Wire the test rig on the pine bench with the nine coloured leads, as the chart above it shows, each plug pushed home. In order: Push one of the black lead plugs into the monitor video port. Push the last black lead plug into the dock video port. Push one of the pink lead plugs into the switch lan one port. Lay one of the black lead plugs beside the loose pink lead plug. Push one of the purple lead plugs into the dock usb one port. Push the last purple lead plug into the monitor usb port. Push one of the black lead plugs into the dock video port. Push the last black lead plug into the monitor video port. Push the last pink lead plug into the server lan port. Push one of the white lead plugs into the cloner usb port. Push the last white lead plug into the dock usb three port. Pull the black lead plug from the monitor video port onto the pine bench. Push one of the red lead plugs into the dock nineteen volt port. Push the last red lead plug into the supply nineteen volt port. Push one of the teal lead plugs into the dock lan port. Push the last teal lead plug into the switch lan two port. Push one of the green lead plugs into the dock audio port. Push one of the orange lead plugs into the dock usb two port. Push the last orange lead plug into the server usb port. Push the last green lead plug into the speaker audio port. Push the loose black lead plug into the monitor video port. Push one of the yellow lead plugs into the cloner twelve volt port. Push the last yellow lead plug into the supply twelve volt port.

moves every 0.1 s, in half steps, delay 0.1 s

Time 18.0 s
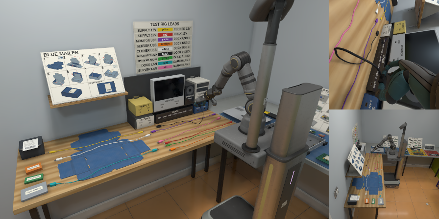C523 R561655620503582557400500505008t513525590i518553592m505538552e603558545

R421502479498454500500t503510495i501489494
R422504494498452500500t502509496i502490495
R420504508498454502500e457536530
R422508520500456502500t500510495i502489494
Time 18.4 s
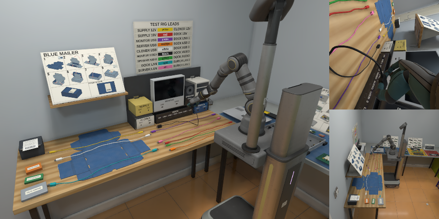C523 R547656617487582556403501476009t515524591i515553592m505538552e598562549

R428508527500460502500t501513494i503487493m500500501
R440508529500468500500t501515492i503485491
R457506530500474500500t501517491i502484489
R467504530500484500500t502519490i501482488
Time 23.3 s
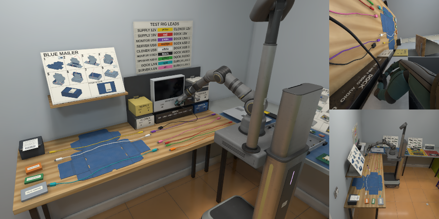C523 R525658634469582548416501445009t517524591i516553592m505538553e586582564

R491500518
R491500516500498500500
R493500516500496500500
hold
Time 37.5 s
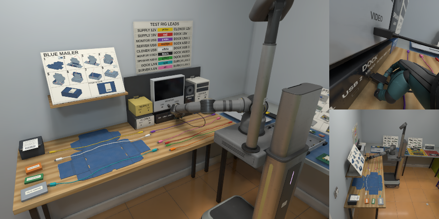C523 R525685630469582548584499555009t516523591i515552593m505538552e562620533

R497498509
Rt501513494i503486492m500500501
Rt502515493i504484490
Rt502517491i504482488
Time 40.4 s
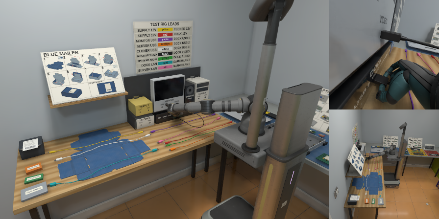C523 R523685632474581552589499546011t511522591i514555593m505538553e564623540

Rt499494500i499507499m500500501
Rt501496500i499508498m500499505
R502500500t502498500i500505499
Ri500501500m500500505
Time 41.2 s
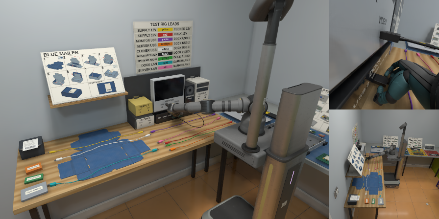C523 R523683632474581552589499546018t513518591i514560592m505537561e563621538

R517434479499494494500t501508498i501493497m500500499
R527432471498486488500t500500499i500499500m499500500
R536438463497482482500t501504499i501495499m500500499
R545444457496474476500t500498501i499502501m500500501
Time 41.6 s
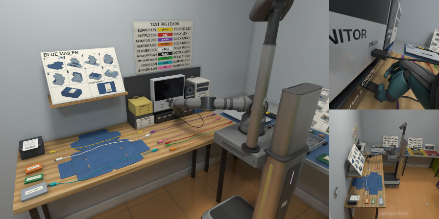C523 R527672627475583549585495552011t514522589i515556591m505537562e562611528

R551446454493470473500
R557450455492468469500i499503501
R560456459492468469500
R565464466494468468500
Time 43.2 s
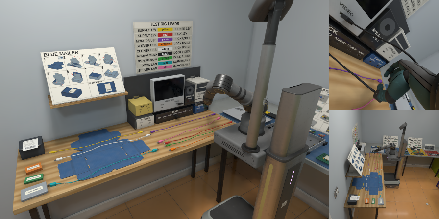C523 R579659617514595528504471596013t516522590i514558592m505537562e574579514

R577498545493468471500
R572498550495466470500
R570502552493466471500e498498569
R564512550493466471500e492514568
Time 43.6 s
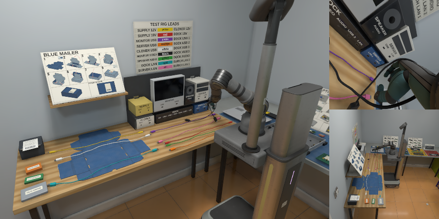C523 R593659625525593528479477595014t514521590i514558592m505537562e575576525

R559524544493466471500e486528568
R547540536495466470500
R540552529495466470500
R530568521493468471500
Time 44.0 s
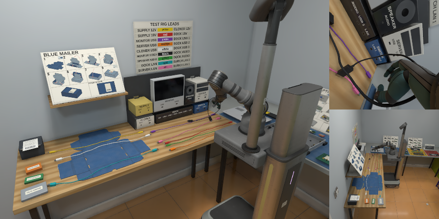C523 R602665632536588531456486589014t514521590i514558592m505537562e571584536

R525576516493468473500
R518576511494474477500
R514568508497478482500e480584524
R509552505498486488500e486564513
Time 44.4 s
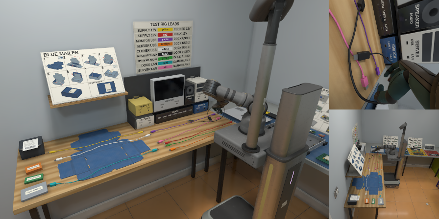C523 R606678635544583534441498581014t514521590i514558592m505537562e566598542

R505540503499490492500e491550508
R502524502
hold
hold
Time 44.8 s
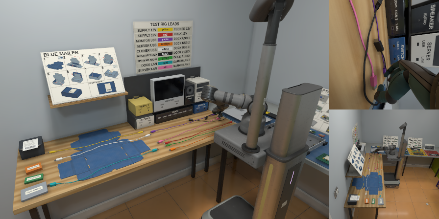C523 R606683635545582536437500578014t514521590i514558592m505537562e565605543

hold
hold
hold
R500500502500504500500
R500502502500508500500
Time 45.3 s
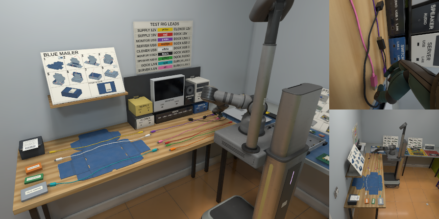C523 R607683635545582536438500578014t514521590i514558592m505537562e565605543

R500506502500514500500
R503508504500518500500
R503512504500524500500
R501516506500526502500
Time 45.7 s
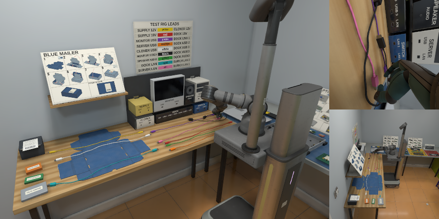C523 R607684635549582531446500584014t514521590i514558592m505537562e565604543

R501518504500524502500
R503518504500520500500
R503522504500512500500
R503524504500508500500
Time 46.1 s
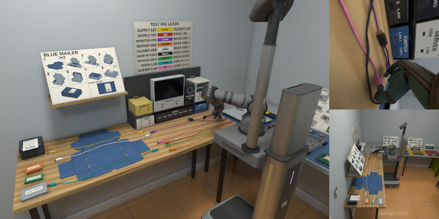C523 R607688636552582525457500590014t514521590i514558592m505537562e566604545

R502522502
R502516502
hold
hold
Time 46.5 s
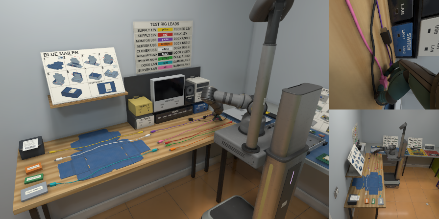C523 R607691636552582524459499591014t514521590i514558591m505537562e565606545

Rt501500500
hold
Rt501500501
hold
Rt501502501i500498501
Rt501505501i500496501
Rt501505500
Ri501495500
Ri501495500
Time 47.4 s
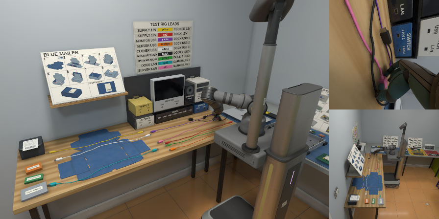C523 R607690636552582524459499591009t514525590i514556592m505537562e565606545

Ri501495500
Rt500496500i500495500
Ri500495500
hold
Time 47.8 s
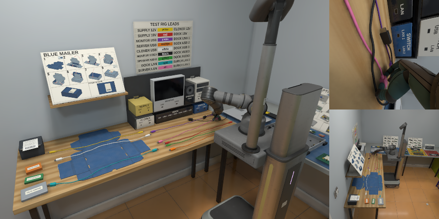C523 R607690636552582524459499591009t514523590i515553591m505537562e565606545

Ri500495500
hold
Ri500495500
hold
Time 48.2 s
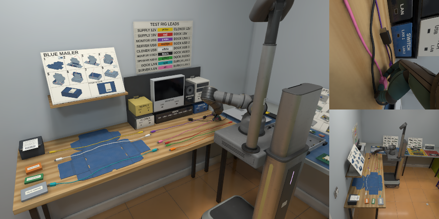C523 R607690636552582524459499591009t514522590i515550591m505537562e565606545

Ri500496500
Ri500496500
hold
Ri500500501
Rt501509497i501493496m500500499
Rt502517493i503486491m500500497
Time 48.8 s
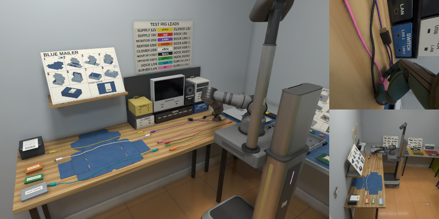C523 R607690636552582524459499591008t514522590i515548591m505537562e565606545

Rt503522489i504482487
R502504500t503521489i504481487m500500497
R502490500498496500500t503521488m500500497
R504474497498494500500t503521488i504480486
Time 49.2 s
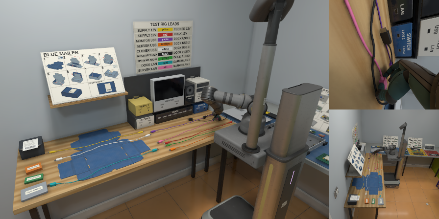C523 R607690636552582524459499591005t514525590i516548591m505537559e565606545

R506458491500488500500t503521487i505479484m500500497
R506450479500482500500t503518490i504481487e497474472
R508448466500472498500t502514493i503485491m500500498
R509448458500466500500t501510494i502488493m500500498
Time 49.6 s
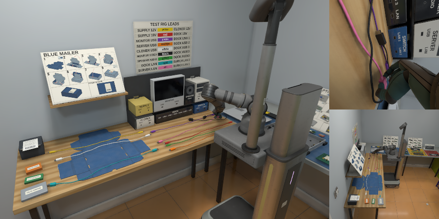C523 R608683634550582528451500587005t515525591i515548592m505537556e565601542

R505454460500460500500t501513493i503486492m500500498
R498462468500456500500t501515492i503484490
R489472484500454500500t502517491i502482488m500501498
R485482497500454500500t502519489i504481486m500501499
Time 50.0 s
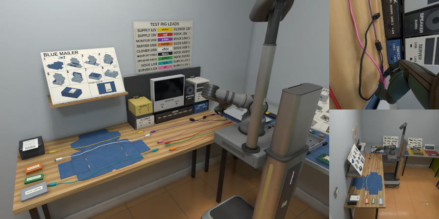C523 R608675627542582539431500573005t515525591i515548593m505537553e565599538

R479490508500454500500t503521487i505479484e503514530
R476496514498454500500t503522486i505479483e505520538
R471498519498454500500t502518489i504481486
R470500524498454500500t501514492i503485490m500501499
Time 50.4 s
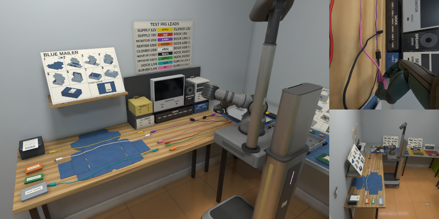C523 R603674629529582549414500551005t515525591i515548593m505538553e566601543

R468500526500454500500t500510495i502488493
R468500526500454502500
R468500524500454502500m500499500e514522544
R468500524500454502500
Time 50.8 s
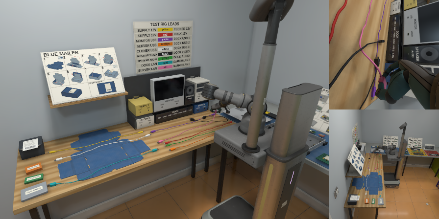C523 R597674633514582555403500525005t515525591i518548593m505539552e568604551

R468502524500452500500
R468500526500452500500
R468502528500454500500
R468506528500454500500
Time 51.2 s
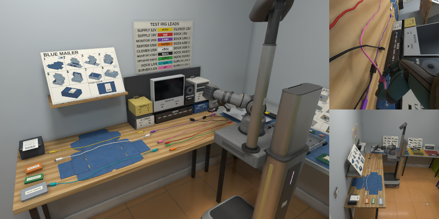C523 R591674637498582557400500496005t514525591i518547593m505538552e571607559

R467514532500454500500
R464522537498454500500t502510495i500488492m500500501e533536551
R463536545498458502500e538546552
R464544549500462502500t502513494i501486491
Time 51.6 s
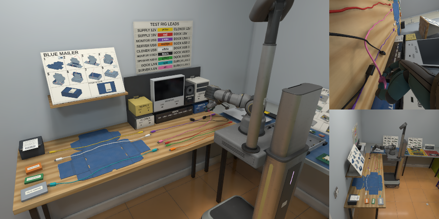C523 R584677643482582554405500468005t515525591i516548593m505538552e577613568

R468540546500470502500t502515492i503484489
R474532539502476500500t502517490i504483487
R478520534500486500500t502520489i504481486
R480512534t502521487i505480484
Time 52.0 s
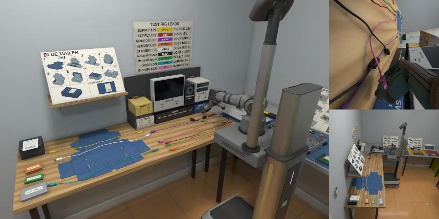C523 R578683651472582550413500451005t516525591i515547593m505538553e584619575

R481508532500498502500t502521488
R485504527t502519489i504482486
R491502516t501514492i503486490m500501499
R497500509t500511495i502489493
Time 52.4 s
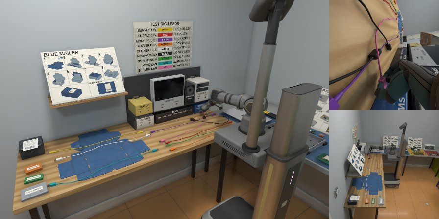C523 R575685656471582549414500449005t516525591i515547593m505538553e588621578

Rm500500499
hold
hold
Rt502511495i499488492m500500501
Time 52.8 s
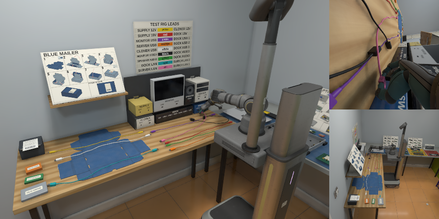C523 R575685657471582549414500450005t515525591i519547593m505538552e588621578

hold
hold
hold
Ri502489493
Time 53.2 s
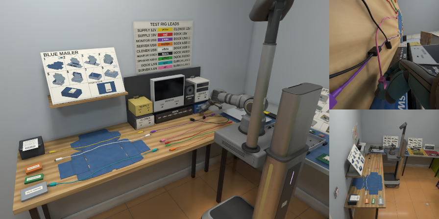C523 R575685657471582549414500450005t516525591i515547593m505538553e588621578

R498498502
R495496505
R493496507498502502500
R492496510498504502500
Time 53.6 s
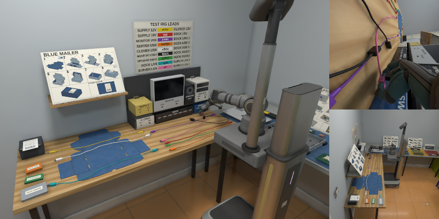C523 R574685657471582549414500450005t515525591i519547593m505538553e588621579

R492496512i499488492
R492498512
R494498511
R496500511i503489493
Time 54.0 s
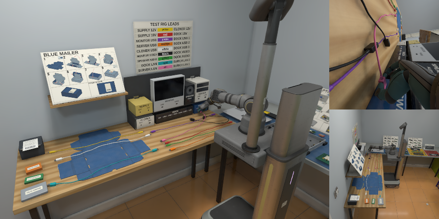C523 R573684659471582549413498451006t516525591i515547592m505538553e590621579

R495498509
Rt501513493i503488492
R497500507500500502500t500515492i503486491
Rt500517491i504484489
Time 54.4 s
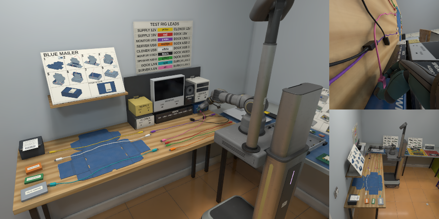C523 R572684660471582549413498451006t518525591i515547592m505538553e590621580

Rt499519489i504482487
Rt500521488i505481485
R499500504t500522487i505480484
R502500500
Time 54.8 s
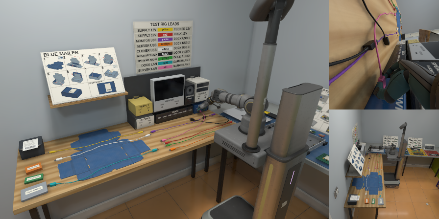C523 R572684660470582549413498451005t518525591i515547592m505538553e590621580

R503500495
R505502493
R506500491t499520488i504481486
Rt498516491i503485489m500500499
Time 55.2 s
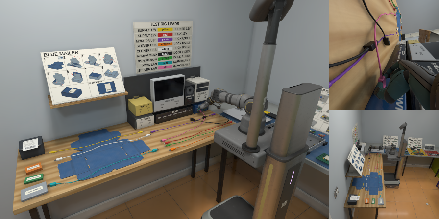C523 R573684659470582549413498451005t518525591i515547592m505538553e590621579

R503498495t498511495i503488493
hold
hold
Rt499511494
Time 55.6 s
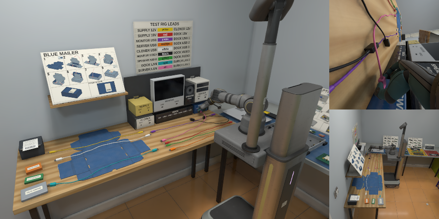C523 R573684659470582549413498451005t516525592i515547593m505538552e589620579

hold
hold
hold
hold
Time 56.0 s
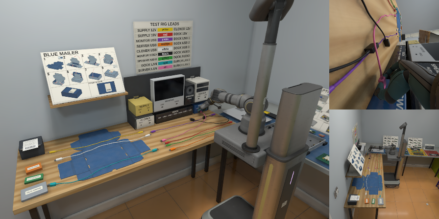C523 R573684658470582549413498451005t516525591i515548593m505538552e589620579

R500500500502498498500
R498500500504496497500
R496500501503492495500
R496500501503492495500
R497500505504492497500
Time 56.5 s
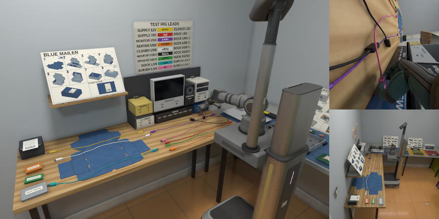C523 R572684659470582550415501448005t516525591i515548593m505538552e589621579

R495500507504496497500
R494498509
R494498509
hold
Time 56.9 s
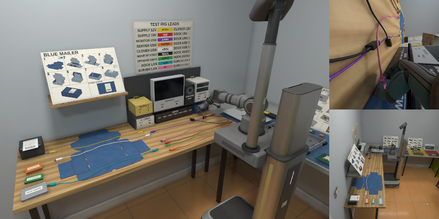C523 R572684660471581550415503447005t516525591i515548593m505538552e590621580

R497500505t499512494i503487491m500500501
Rt499514493i504485490
Rt499516492i504483488
Rt499518490i504482486
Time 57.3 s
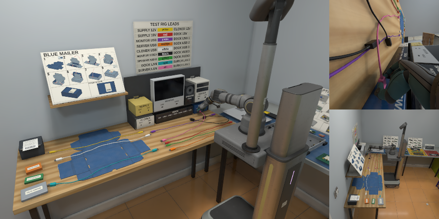C523 R571684660471581550415503447005t516525591i515547593m505538553e590621580

R498500502500498502500t500521487i505480483
R497500505500496502500t500522487i505479483
R497500507500494500500
R495498509500492500500
